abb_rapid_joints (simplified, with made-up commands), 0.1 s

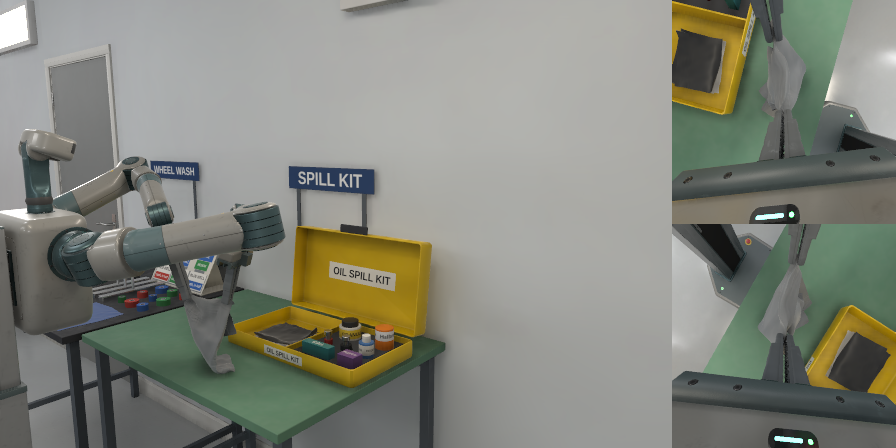R joints 112 59 -108 124 -68 75 -52, 462 -244 216, -10 24 -97, 92 39 0, 4. L joints 113 8 -103 126 89 -58 52, 409 -114 215, 12 -28 -95, -92 -39 0, 3. Torso joints 733. Base. Camera -503 -1559 697, 73 66 -16, 67 -74 -1
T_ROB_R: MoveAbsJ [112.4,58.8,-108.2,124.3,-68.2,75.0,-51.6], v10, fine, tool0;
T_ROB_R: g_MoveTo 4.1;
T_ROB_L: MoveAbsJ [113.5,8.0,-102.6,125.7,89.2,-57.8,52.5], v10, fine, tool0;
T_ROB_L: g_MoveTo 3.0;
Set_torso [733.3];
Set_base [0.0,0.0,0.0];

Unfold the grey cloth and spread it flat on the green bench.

T_ROB_R: MoveAbsJ [114.2,56.0,-105.6,120.0,-62.9,80.3,-62.8], v200, fine, tool0;
T_ROB_R: g_MoveTo 0.0;
T_ROB_L: MoveAbsJ [118.2,5.2,-99.4,125.6,92.7,-60.5,65.4], v200, fine, tool0;
T_ROB_L: g_MoveTo 4.8;
Set_torso [732.2];
